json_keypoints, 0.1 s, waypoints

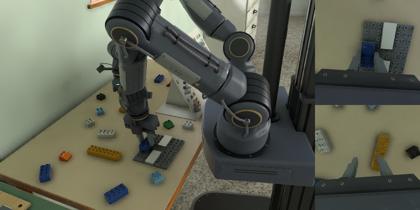R 503 -138 80, 0 0 -100, 0 -100 0, 48. L 372 59 33, -6 -19 -98, -96 28 0, 30. Base. Camera 141 846 639, 20 -85 -49, -98 -18 -7
{"right": {"points": [502.4, -137.3, 199.9, 502.6, -103.9, 79.8, 502.5, -171.6, 80.0]}, "left": {"points": [379.2, 82.3, 150.1, 348.3, 66.2, 32.5, 396.7, 52.2, 32.5]}, "base": [0.0, 0.0, 0.000]}

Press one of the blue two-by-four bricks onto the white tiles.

{"right": {"points": [502.5, -138.2, 200.3, 502.4, -104.9, 80.2, 502.9, -172.5, 80.5]}, "left": {"points": [377.4, 80.8, 149.1, 361.4, 60.6, 31.5, 380.9, 55.1, 31.5]}, "base": [-0.4, -0.1, 0.000]}
